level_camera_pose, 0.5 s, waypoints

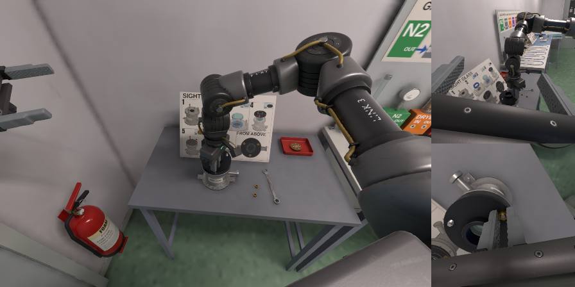R -1 502 419, 0 100 0, -53 0 -85, 12. L -340 166 331, 94 -4 34, 33 34 -88, 110. Base. Camera 641, 0 68 73, 100 0 0
R500626355500600500447500415012 L415541333594496534533534412110 B500500500

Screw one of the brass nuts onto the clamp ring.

R500624355500600500447500415027
